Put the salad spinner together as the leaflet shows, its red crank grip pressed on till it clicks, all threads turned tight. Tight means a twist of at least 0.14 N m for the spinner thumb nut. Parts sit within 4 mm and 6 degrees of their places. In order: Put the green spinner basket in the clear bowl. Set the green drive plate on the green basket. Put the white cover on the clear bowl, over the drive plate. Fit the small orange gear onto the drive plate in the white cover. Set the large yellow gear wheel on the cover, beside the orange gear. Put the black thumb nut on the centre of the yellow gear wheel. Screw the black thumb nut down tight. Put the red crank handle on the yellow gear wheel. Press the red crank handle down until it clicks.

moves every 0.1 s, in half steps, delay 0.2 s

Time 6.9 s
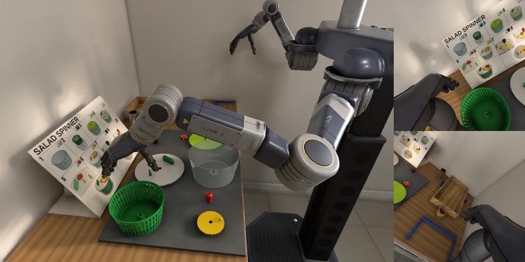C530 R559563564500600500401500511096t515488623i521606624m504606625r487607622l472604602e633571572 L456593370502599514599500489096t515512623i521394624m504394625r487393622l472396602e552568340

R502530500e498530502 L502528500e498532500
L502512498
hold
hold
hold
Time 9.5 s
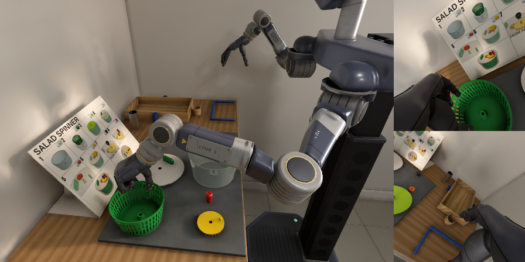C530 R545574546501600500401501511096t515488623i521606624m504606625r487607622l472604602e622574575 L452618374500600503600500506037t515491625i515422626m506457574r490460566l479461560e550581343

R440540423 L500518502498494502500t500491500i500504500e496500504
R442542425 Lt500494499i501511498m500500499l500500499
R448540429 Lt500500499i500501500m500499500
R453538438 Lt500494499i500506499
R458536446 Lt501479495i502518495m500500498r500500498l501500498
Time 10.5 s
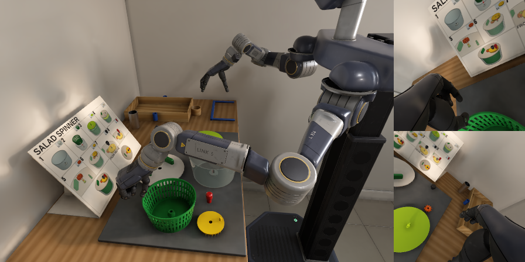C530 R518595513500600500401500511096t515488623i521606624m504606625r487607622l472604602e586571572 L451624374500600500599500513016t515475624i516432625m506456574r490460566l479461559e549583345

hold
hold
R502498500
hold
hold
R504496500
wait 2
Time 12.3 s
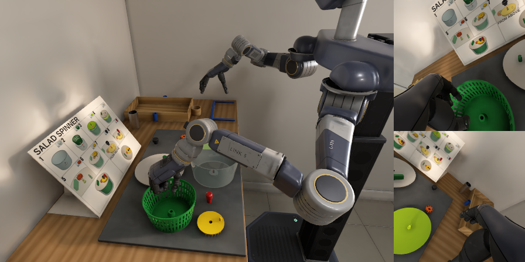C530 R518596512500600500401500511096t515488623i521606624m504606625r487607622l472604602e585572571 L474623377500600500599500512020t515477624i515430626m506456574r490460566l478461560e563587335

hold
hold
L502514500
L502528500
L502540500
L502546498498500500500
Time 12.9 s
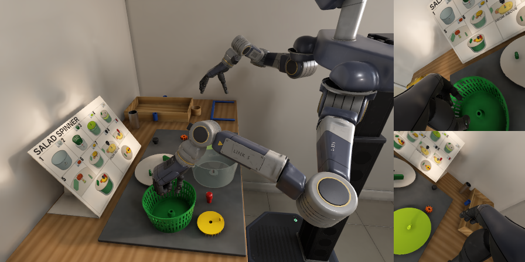C530 R518596512500600500401500511096t515488623i521606624m504606625r487607622l472604602e585572571 L476626378500600500599500512020t515477624i515430626m506456574r490460566l478461560e566590335

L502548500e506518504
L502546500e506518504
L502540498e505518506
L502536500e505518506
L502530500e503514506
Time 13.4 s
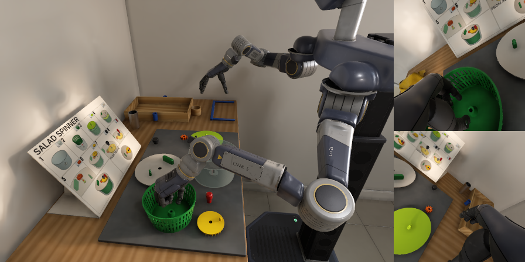C530 R518596512500600500401500511096t515488623i521606624m504606625r487607622l472604602e585572571 L476637378501600499599500512020t515477624i515430626m506456574r490460566l478461560e567594336

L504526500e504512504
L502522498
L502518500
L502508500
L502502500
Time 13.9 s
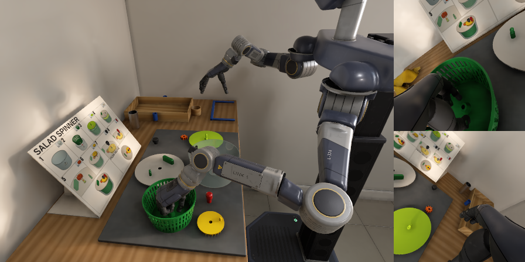C530 R518596512500600500401500511096t515488623i521606624m504606625r487607622l472604602e585572571 L476646377500600500599500512020t515477624i515430626m506456574r490460566l478461560e569598338

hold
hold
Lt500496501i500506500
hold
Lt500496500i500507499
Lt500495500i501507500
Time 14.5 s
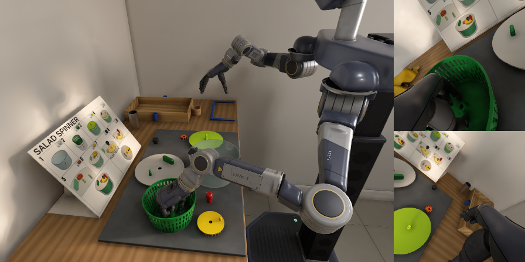C530 R518596512500600500401500511096t515488623i521606624m504606625r487607622l472604602e585572571 L476647377500600500599500512017t515476624i515431626m506456574r490460566l478461560e569599338

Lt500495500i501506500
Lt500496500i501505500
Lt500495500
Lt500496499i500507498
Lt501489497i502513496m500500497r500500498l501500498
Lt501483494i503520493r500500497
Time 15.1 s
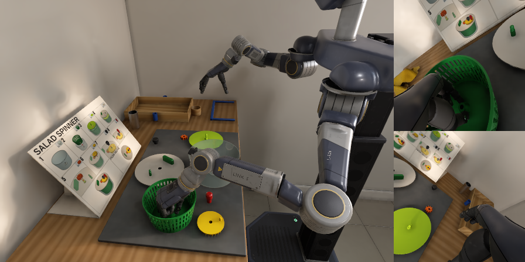C530 R518596512500600500401500511096t515488623i521606624m504606625r487607622l472604602e585572571 L476647377500600500599500512007t515469625i515438626m506456574r490460566l478461560e569599338

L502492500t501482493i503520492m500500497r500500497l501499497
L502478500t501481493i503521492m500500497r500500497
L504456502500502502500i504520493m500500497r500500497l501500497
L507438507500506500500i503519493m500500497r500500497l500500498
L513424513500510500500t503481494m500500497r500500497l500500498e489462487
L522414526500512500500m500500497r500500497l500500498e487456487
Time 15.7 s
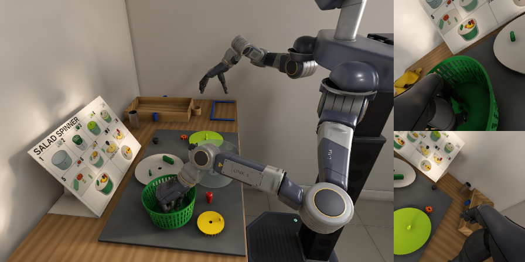C530 R518596512500600500401500511096t515488623i521606624m504606625r487607622l472604602e585572571 L476641378500600500599500511006t514469624i517441626m506456569r490460562l479460555e568597337

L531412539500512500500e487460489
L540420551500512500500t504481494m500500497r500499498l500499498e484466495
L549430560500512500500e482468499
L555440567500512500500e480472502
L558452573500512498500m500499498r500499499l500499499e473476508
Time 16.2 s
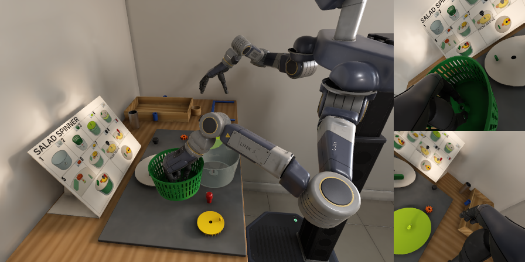C530 R518596512500600500401500511096t515488623i521606624m504606625r487607622l472604602e585572571 L483619388500600499600500500006t514469624i516441626m506456565r490460558l479460552e566587334

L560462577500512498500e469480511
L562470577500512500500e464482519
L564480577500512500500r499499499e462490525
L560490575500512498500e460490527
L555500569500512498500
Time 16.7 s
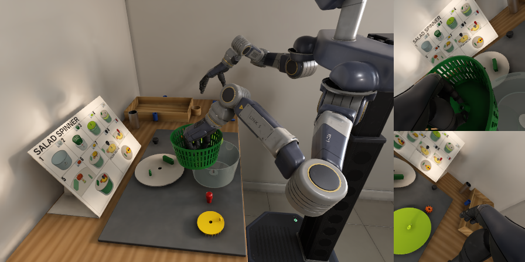C530 R518596512500600500401500511096t515488623i521606624m504606625r487607622l472604602e585572571 L499609408500600499599500489006t515469624i516441626m506455563r490459557l478459551e559581336

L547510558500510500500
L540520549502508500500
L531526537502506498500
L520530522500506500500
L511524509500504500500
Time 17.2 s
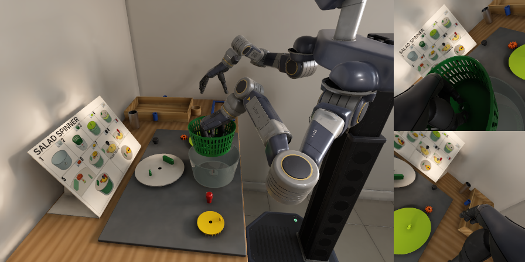C530 R518596512500600500401500511096t515488623i521606624m504606625r487607622l472604602e585572571 L511611425500600499598500479006t515469624i516441626m506455563r490458556l478458551e549581344

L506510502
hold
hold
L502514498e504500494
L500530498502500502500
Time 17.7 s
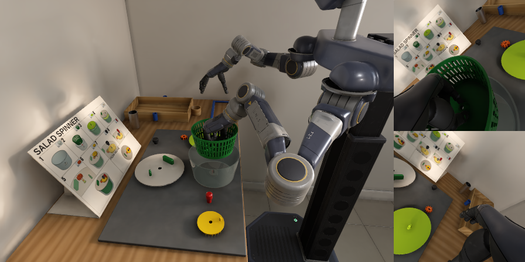C530 R518596512500600500401500511096t515488623i521606624m504606625r487607622l472604602e585572571 L513615427500600500597500477006t515469624i516441626m506455563r490458556l478458551e549584345

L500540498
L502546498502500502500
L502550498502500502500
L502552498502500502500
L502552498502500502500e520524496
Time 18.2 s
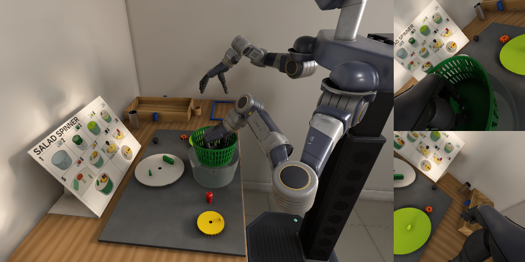C530 R518596512500600500401500511096t515488623i521606624m504606625r487607622l472604602e585572571 L513625427499600501597501477006t515469624i516441626m506455563r490458556l478458551e552588344

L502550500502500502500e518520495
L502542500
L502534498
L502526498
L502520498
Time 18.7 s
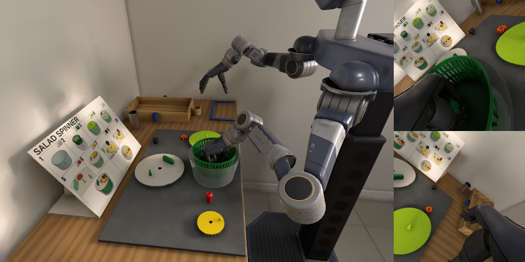C530 R518596512500600500401500511096t515488623i521606624m504606625r487607622l472604602e585572571 L513639427498600502597503477006t515469624i516441626m506455563r490458556l478458551e559596343

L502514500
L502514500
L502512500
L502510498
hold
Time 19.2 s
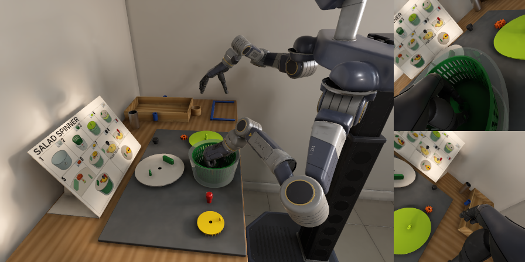C530 R518596512500600500401500511096t515488623i521606624m504606625r487607622l472604602e585572571 L513644427498600502597503477006t515469624i516441626m506455563r490458556l478458551e560598343

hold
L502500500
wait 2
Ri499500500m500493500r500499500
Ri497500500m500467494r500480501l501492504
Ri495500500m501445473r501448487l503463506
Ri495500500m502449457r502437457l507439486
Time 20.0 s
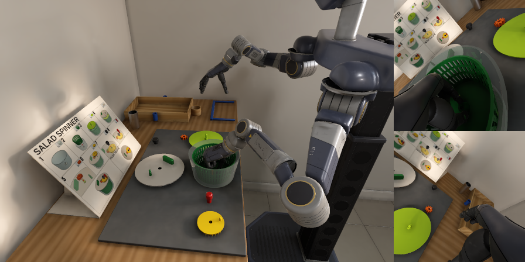C530 R518596512500600500401500511096t515488623i521606624m504605625r487606622l472604602e585572571 L513645427498600502597503477006t515469624i516441626m506455563r490458556l478458551e560599343

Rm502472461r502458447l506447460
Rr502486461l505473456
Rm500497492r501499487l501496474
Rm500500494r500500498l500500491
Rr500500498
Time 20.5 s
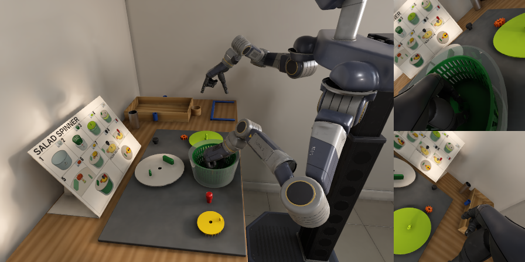C530 R518596512500600500401500511072t515488623i515605624m506544580r490540571l479538572e585572571 L513645427498600502597503477006t515469624i516441626m506455563r490458556l478458551e560599343

Rl500500498
R500502496502494500500t500506502i500488502r500501497l500501497 Lt502488497i502511496
R497508486506482500500t500512502i500483502 Lt500498500i500502500
R494514477508470501500t500511501i500485501r500500499 L502498500t500501500i500499500
R492520475510466501500t500511500i500489500 Lt500502500i500498500
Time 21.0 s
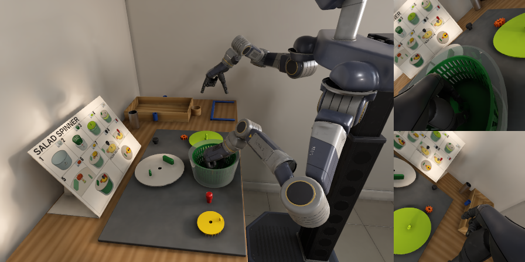C530 R518596512500600500400500509070t515489623i515603624m506544574r490540567l479539562e585572571 L513645427498600502597503477007t515469624i516441626m506455563r490458556l478458551e560599343

R492526475510466501500t500509499i500489500 L500490498t500503499i499497499
R494528475510466501500t500510500i500489500 L502474498t500506499i499492499m500500502r500501501l500501501
R496528478510466503500t500511500i500489500e498512498 L502456500t500506500i499492500m500499504r500502503l500501504e482476499
R496528478510466503500t500511500i500488500e500512498 L502436500t501503500i500494500m500501505r500501506l500501503e476468500
R496530480508466503500t500510500i500494500e500514498 L502420498m500502507l501501505e476464500
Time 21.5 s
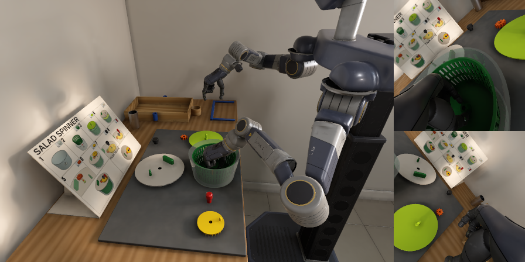C530 R515602506498600509402500479040t515507624i515580626m506544574r490540566l479539560e583575570 L513642427498600502597503477013t515473624i515436625m506455563r490458556l478459551e560598343

R496530480508466505500t500509500i500494500 L502408496r500500503l501501504e472454500
R496528480508466505500t500510500i500496500 L498410480m500499503r500500502l501501504
R496528480510466505500t500507499i501488498r500500499l500500499 L492424449i500501500m500500502r500500502
R496530480509466507500t500501500i500498500r500501500 L487442419m500500502r500500502
R496528480507466507500t500505499i500496499r500501500 L486454405m500500502r500500502
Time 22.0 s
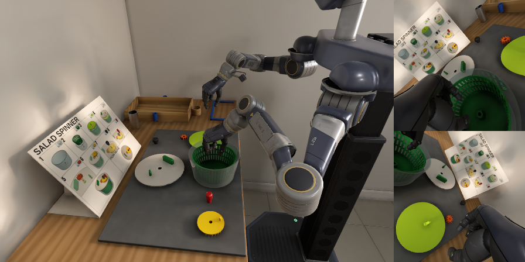C530 R513611500491598516414500449019t515522625i515568626m506544574r490540566l479539560e583579569 L513621425498600502597503477018t515476624i515430625m506456571r490460563l478461558e554587342

R498528480505466506500t500502500i499504500r500500501 L484460402m500500502r500500502e578486452
R497530482505464508500i499503500 L484462404e573484462
R495530484505466508500 L482464404e571490468
R495530484505466508500 L482468402e566494475
R497532484505466508500 L484470400e558496483
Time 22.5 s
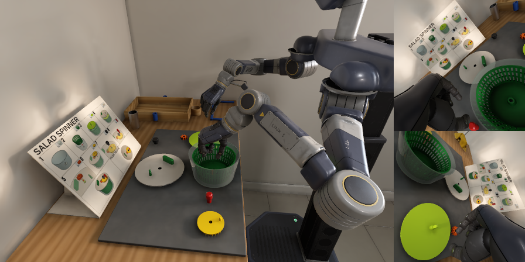C530 R511619495479596518435500424012t515527624i515565625m506544574r490540566l478539559e583584568 L509608401498600502597503477018t515476624i515430625m506457574r490460566l479461559e574582329

R497530484505466508500 L484470402e547496488
R497530484505466508500 L484472402e539496491
R497532486503466510500 L484474402e529494494
R497532486503466510500 L484476404e520494496
R497532490503466510500 L485478410e512494497
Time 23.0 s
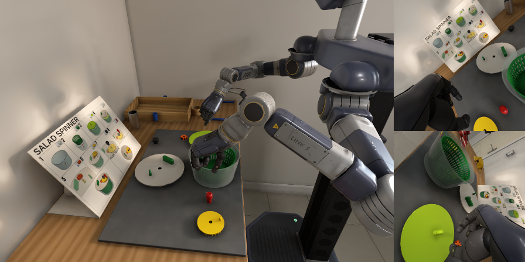C530 R509628490465593513466500406013t515527624i515566625m506544574r490540566l478539559e584588567 L504599371498600502597503477018t515476624i515430625m506457574r490460566l479461559e591581324

R499526492501472508500 L486484421e510494497
R502514496500484504500 L490488431e504494498
L491494441e504496498
L494502453
L497504468
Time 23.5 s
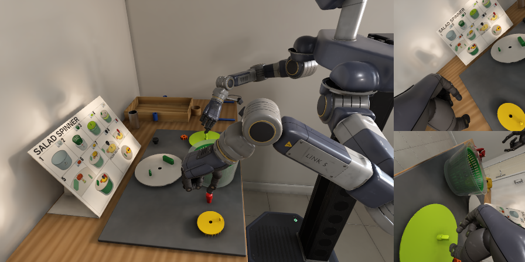C530 R508635487457590505488500401013t515527624i515566625m506544574r490540566l478539559e584591566 L500595350498600502597503477018t515476624i515430625m506457574r490460566l479461559e593580324

L499502486
hold
hold
hold
hold
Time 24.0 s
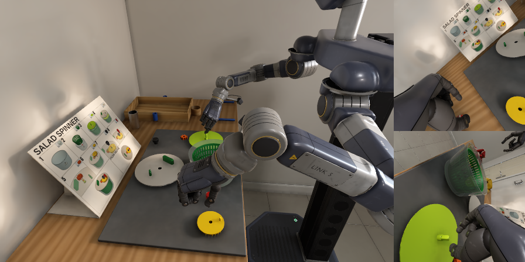C530 R508635487457590505488500401013t515527624i515566625m506544574r490540566l478539559e584591566 L499596343498600502597503477018t515476624i515430625m506457574r490460566l479461559e593580324

hold
R502500502 L502498502
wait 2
R502510500500498500500
R502520500
R502524500500498500500
R502524502
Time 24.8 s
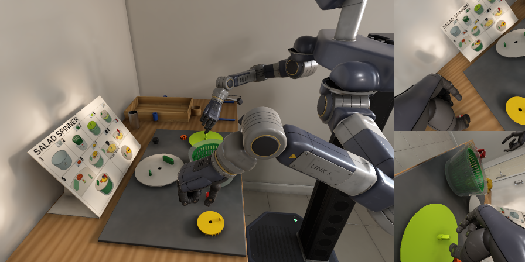C530 R508635487457590505489500401013t515527624i515566625m506544574r490540566l478539559e584591566 L499596343498600502597503477018t515476624i515430625m506457574r490460566l479461559e593580324

R504522502
R504520502e502504498
hold
hold
hold
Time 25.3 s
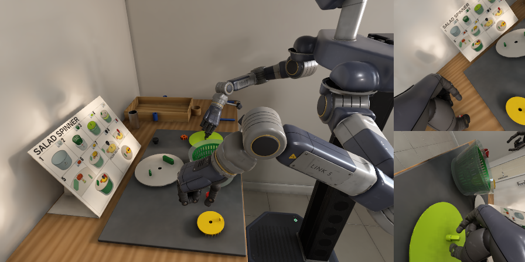C530 R508642487457590505489500401013t515527624i515566625m506544574r490540566l478539559e585594565 L499596343498600502597503477018t515476624i515430625m506457574r490460566l479461559e593580324

R502500500t500503500i500497500
Rt500504500i500496500
Ri500496500
Rt499504500i500496500
Ri500496500
Rt500503500i501495500
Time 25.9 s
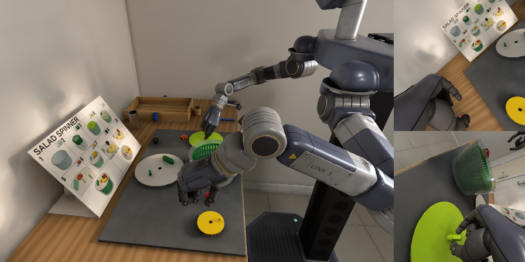C530 R508642487457590505489500401008t515531624i515563625m506544574r490540566l478539559e585594565 L499596343498600502597503477018t515476624i515430625m506457574r490460566l479461559e593580324

Rt500504500i500495500
Ri500495500
Rt500504500i500500499
Rt500501500i500499500
Rt501507498i502491497m500500499r500500499
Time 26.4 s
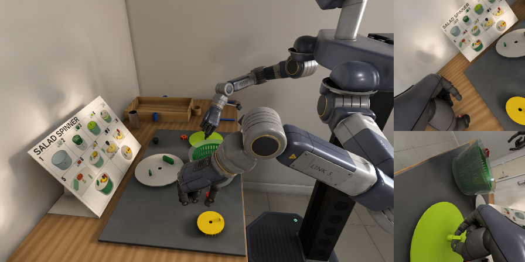C530 R508642487457590505489500401000t515535624i516557626m506544574r490540566l478539559e585594565 L499596343498600502597503477018t515476624i515430625m506457574r490460566l479461559e593580324

Rt502514495i503483494m500500497r500500497l501500497
R502496500t502520492i504478490
R502484500m500500497r500500497
R502466500t502520492m500500497r500500497l501500498
R502448498m500500497r500500497l500500498
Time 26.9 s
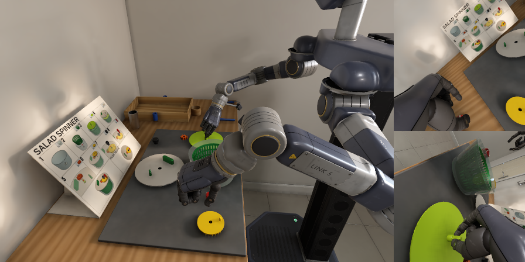C530 R508642487457590505489500401000t515537624i517555625m506544572r490540564l479539557e585594565 L499596343498600502597503477018t515476624i515430625m506457574r490460566l479461559e593580324

R502434494m500500497r500500497l500500498
R503418486i503480491m500500497r500500497l500500498e473456506
R504408474e464446503
R506410456m500500497r500501497l500501498e452446494
R507418440e443450483
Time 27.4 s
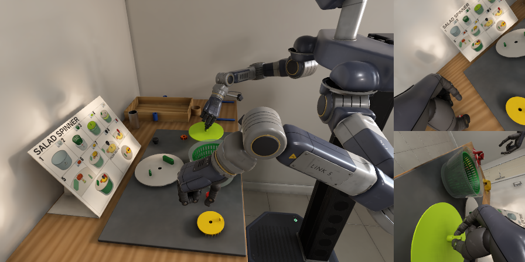C530 R508627486457590505489500401000t515538624i517555625m506544567r490540560l479539554e582587567 L499596343498600502597503477018t515476624i515430625m506457574r490460566l479461559e593580324

R508434424t506519493i500480491m500500497e434452473
R509450414t507519493m500501498r499501499l500501499
R510468404
R512482401500502500500t508519492r499501499l500501499
R512494401e429480430
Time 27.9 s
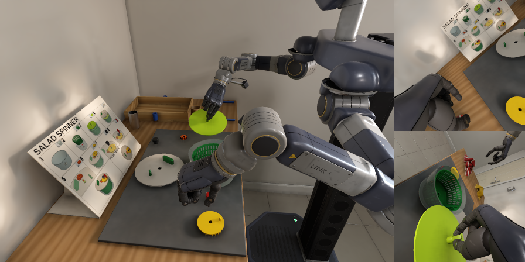C530 R510608468457590505489500401000t512538624i518554625m506544563r490541557l478541552e566573560 L499596343498600502597503477018t515476624i515430625m506457574r490460566l479461559e593580324

R510504404e438486429
R509514412r500502499e448498429
R510518423e457500434
R509518435
R508518447
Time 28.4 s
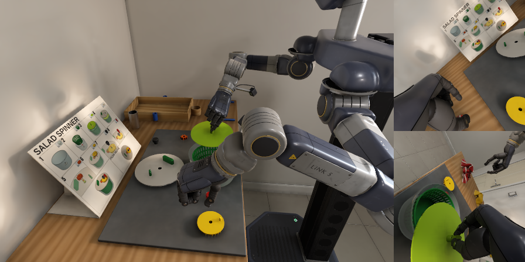C530 R513607442457590506488501401000t516538624i518555626m506545563r490542556l478542551e548569541 L498596343498600502597503477018t515476624i515430625m506457574r490460566l479461559e593580324

R507518458498500502500
R504518470
R505510484
hold
hold
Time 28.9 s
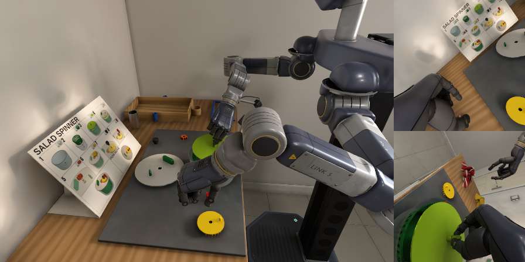C530 R514613427457590505488500401000t517538624i517555626m506545563r490543556l478542551e542571528 L499596343498600502597503477018t515476624i515430625m506457574r490460566l479461559e593580324

hold
R502498502
hold
R502504502498500502500
R500514504492502503500
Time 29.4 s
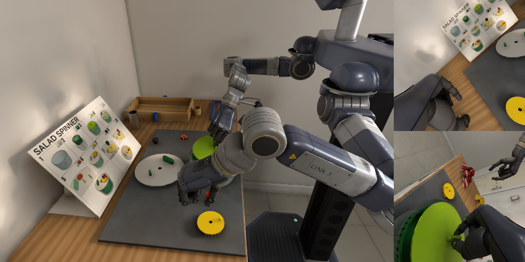C530 R514613427457590505488500401000t517538624i517555626m506545563r490543556l478542551e541571528 L499596343498600502597503477018t515476624i515430625m506457574r490460566l479461559e593580324

R500520504488502503500
R502520504490500503500
R504518504494500503500
R504518502
R502514500e502504504
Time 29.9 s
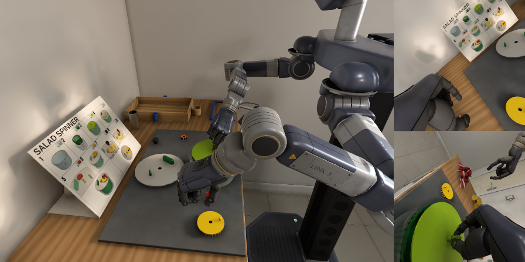C530 R514617427455589499488492401000t517538624i517555626m506545563r490543556l478542551e543577531 L498596343498600502597503477018t515476624i515430625m506457574r490460566l479461559e593580324

R502512500
R502508502
hold
hold
hold
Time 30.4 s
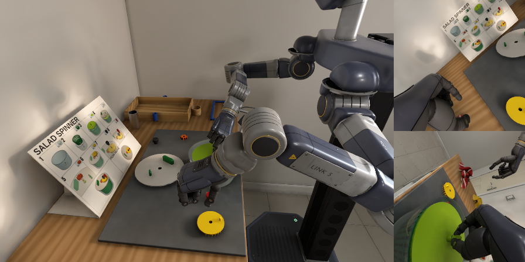C530 R514621427454589498488492401000t517538624i517555626m506545563r490543556l478542551e544579531 L499596343498600502597503477018t515476624i515430625m506457574r490460566l479461559e593580324

hold
Lt500501501i500498501m500500501
Lt499508502i501489502m499499512
Lt499521502i502478501m498488532
Lt500530499i505473499m497459546
Lt501527497i504477497m499446538
Li506485497m502454518
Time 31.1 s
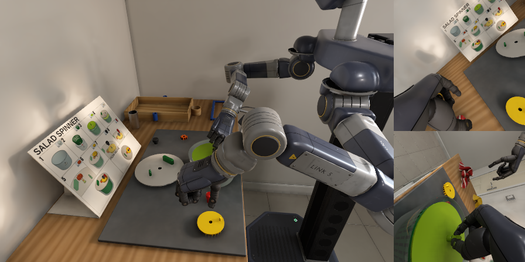C530 R514621427454589498488492401000t517538624i517555626m506545563r490543556l478542551e544579532 L499596343498600502597503477042t514490626i517414627m505452598r490460566l479461559e593580324

Lm503472502
Lm502488499
Lt500501500i501500500
Lm500498500
Rt502515494i502483493 L502498504t500492501i500506501m500503500
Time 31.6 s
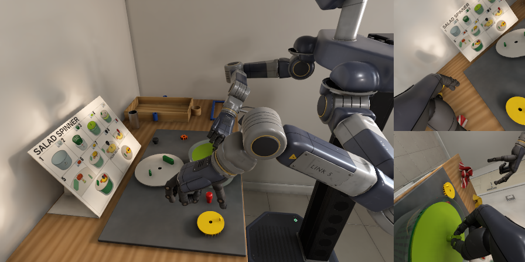C530 R514621427454589498488492401000t517538624i517555626m506545563r490543556l478542551e544579532 L499596343498600502597503477096t515512623i523394624m506395625r490460566l479461559e593580324

Rt501506498i501493498 L499494518502494502500t500488501i500514501m500512500
R502498502t500499500i500501500 L493488538502488502500t500487501i500514501m500512500
R502496502t500498500i499502500 L485496559502482502500t500487500i500512500m500512500
R502494502t500497500i499503500 L480508577502476502500t500487500i500511500m500512500e468492503
R502480502t501496500i500504500 L477518588504472504500t500487500i500511500m500512500e463494505
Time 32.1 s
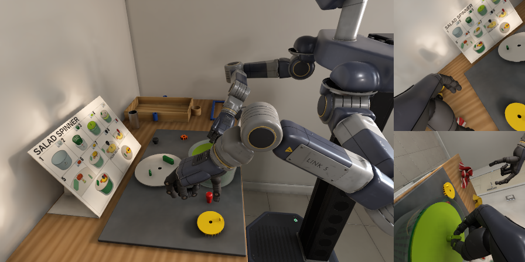C530 R514621427454589498488492401000t516536624i518557626m506545563r490543556l478542551e544579532 L497595348497600503599504483078t515499624i523409626m506405625r490460566l479461559e592579324

R504462504t500493500i499508499m500500503r500499502l500499501 L474522594504472504500t500487500i500511500m500512500e449496510
R506452525t499495500m500499506r500498506l501498505 L474528598504470504500t500489500i500512500m500512500e437500515
R506452551i498505500m500499504r500498504l500499504 L476530598504468504500t500491500i500511500m500512500e424502524
R508454577m500499506r500498506l501498504 L476530598503468506500t500497500i500506500m500505500e417502531
R510460595m500499505r500499505l501498503 L476532598503470506500t500498500i500503500m500505500
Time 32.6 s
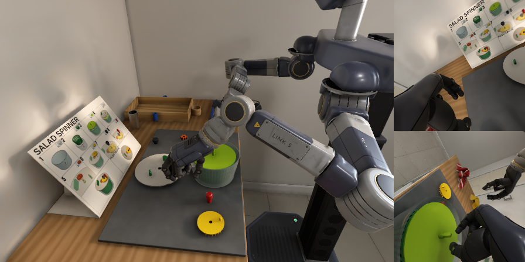C530 R514613430454589498488492401011t516529624i516565625m506544567r490542559l478540554e544575533 L489601372493600504599507510040t515480624i523426626m506424625r490460566l479461559e580578326

R510464603t499499501m500500505r500499505l501499503e565488586 L476534596503470506500t500501500m500501500
R509468605r500500502e575488584 L474534594503468506500t500496499i500504499m500503499r500500499
R509472605m500500502r500500501l500500501e582494577 L474536594503468506500t500498500i500501500m500502500r501500500
R509474605r500500501l500500501e585504565 L476538594502468504500t500495499i500502499m500503499r500500499
R507476605m500500501e588510557 L476538594502468506500t501489498i500504499m500506499r500500498l500500498
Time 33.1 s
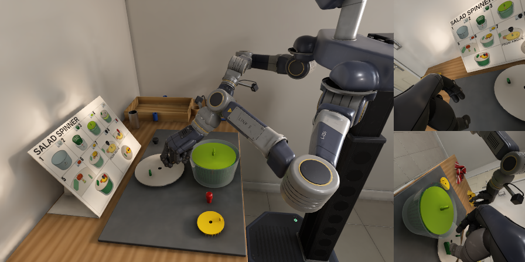C530 R515603457454589498488491401012t515528625i515566626m506544573r490540565l479539558e559570555 L481611398486599504592512538030t515476624i523433625m506431625r490460566l479461559e556580338

R509478605e588516547 L476540594502470506500t499500500i500499500m500499500r500500501l500500501
R509480605e585520537 L474540592502470506500t499503501m500498501r500500501l500500501
R510482603e578522526 L477542588500470506500
R508484597e571520520 L479542583500472506500
R507486591e561518513 L480536575500474506500t500501500
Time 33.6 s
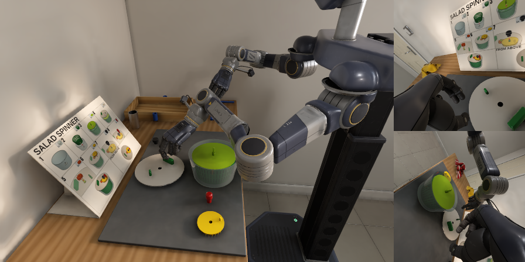C530 R517597486454589498488491401012t515528625i515566626m506543574r490540566l478538559e584574571 L473622423480598500576515563027t515474624i523433625m506432625r490460566l478461560e535584365

R508492579e546516506 L483534565502478504500
R507496567e536514503 L488534553502480504500
R504504552e530512502 L491532539500484504500
R505510539 L494526528500488504500
R504508520 L497516514
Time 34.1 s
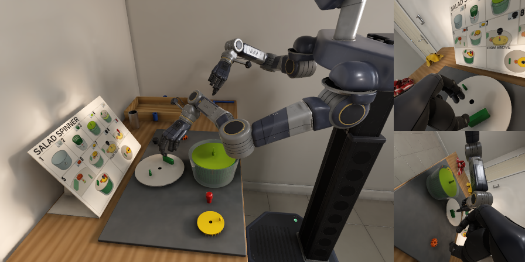C530 R518594508454589498488491401012t515528625i515566626m506543574r490540566l478538559e600579574 L467632441477597495559518578028t515475624i523432625m506432625r490460566l478461560e528587392

hold
hold
hold
hold
hold
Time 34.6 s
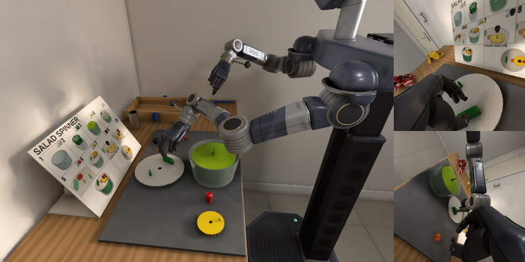C530 R518596512454589498488492401012t515528625i515566626m506543574r490540566l478538559e603581574 L466635444476597494556519580029t515475624i523432625m506432625r490460566l478461560e528588399

R500498498
R500498496 L500500496500498500500
hold
L502498496
hold
hold
